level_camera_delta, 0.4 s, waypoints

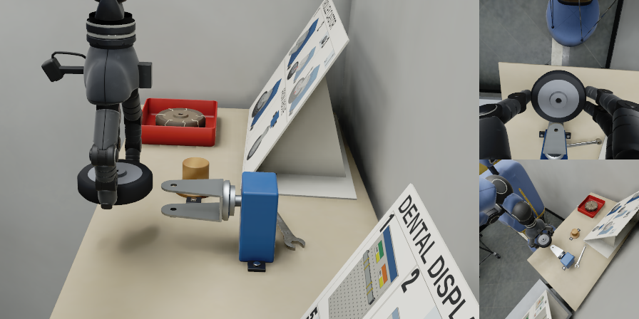R -150 383 843, 0 100 1, 0 -1 100, 93, tips 0 -60 176, 15 55 178, -15 55 178. Base. Camera 494, 2 39 92, 100 -4 0

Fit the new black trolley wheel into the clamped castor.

R500521499499500500485t500517499i500486499m500486499 B500500500
